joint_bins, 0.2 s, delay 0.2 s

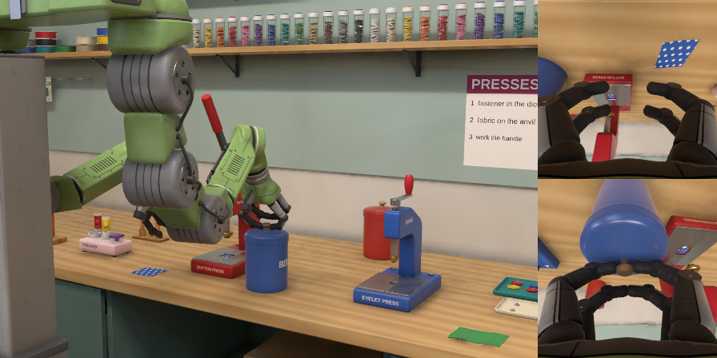R joints -14 8 35 76 33 -109 -50, 642 -71 155, 50 8 -86, -15 99 0, 15, tips 18 -18 129, 18 13 129, -18 6 128, -18 -6 128. L joints -6 -33 76 66 148 98 65, 546 156 122, 47 -1 -88, 2 100 0, 46, tips 18 31 131, 18 -31 130, -18 -31 130, -18 31 130. Torso joints 828. Camera -763 -949 511, 84 52 -14, 53 -85 0

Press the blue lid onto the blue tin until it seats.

128 127 129 129 128 127 129 39 128 126 128 128 130 128 128 129 128 128 127 128 128 127 128 129 128 128 128 93 128 128 128 128 128 128 128 128 128 128 128 128 128
